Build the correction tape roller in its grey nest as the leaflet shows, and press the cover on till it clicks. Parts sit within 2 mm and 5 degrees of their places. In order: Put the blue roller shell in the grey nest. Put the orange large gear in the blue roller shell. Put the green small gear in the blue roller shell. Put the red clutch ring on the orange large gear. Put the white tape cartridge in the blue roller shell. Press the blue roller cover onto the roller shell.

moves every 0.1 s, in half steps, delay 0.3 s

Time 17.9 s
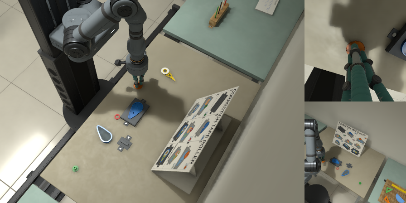C561 R493819454500600500560500420014e483686453

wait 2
R500488500
R500472500
R500454492500506500500
R500444479500516500500
R500454452500536500500
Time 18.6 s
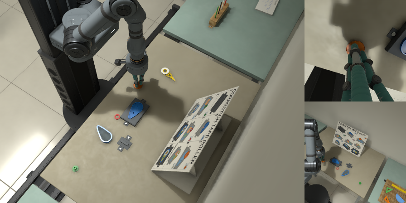C561 R493817454500600500560500420013e483685453

R498474424499556502500e431502452
R500492399501574503500e444516439
R497498388501584498500e470516434
R502504398499576497500e487514441
R503508421497558501500
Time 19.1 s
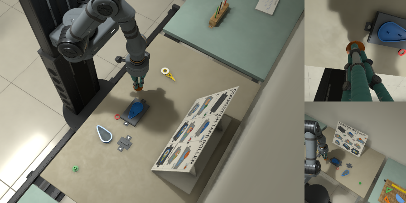C561 R494806441499600500532500405013e469678446

R500514452497536501500
R500516479496518499500
R502512494
R500504500
hold
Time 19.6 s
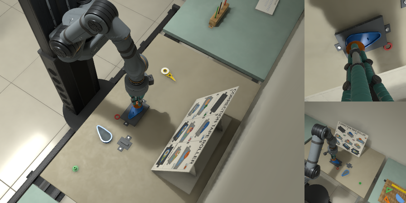C561 R493809421500600501478501402013e466683432

hold
hold
R502504501
R501508498502500501500
R501510498
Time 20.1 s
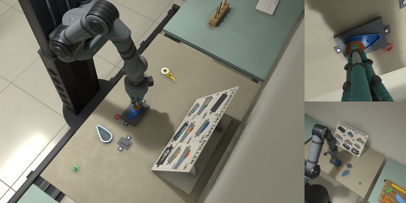C561 R494809420500600500477500403013e466684432

R500510500
R499510502
R499512502
R500512500
R501512498
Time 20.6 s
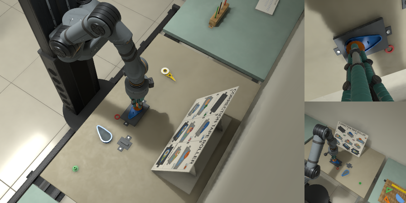C561 R494812420500600501477501403013e468685431

R500510500
R500510500
R500510500
hold
hold
